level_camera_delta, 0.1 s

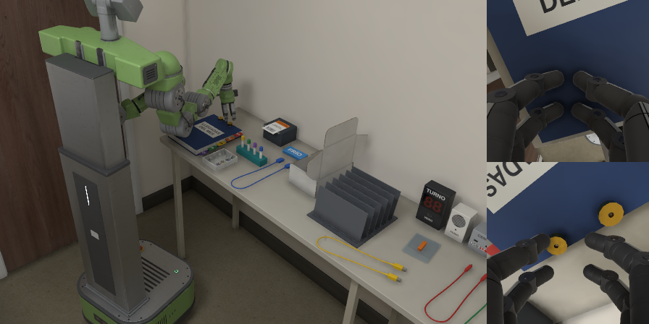R -42 1122 2102, 11 99 2, -18 0 98, 32, tips 19 -24 147, 18 24 147, -18 24 146, -18 -23 146. L -252 1149 2017, 12 99 5, 38 0 -92, 8, tips 18 12 147, 18 -12 147, -18 -12 147, -18 12 147. Base. Camera 1198, 1 55 83, 100 -2 0

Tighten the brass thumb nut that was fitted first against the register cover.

R488501515500451500499t500500500i500500500m500500500r500500500 L498516499500500500501t500500500i500500500m500481506r500519506 B500500500
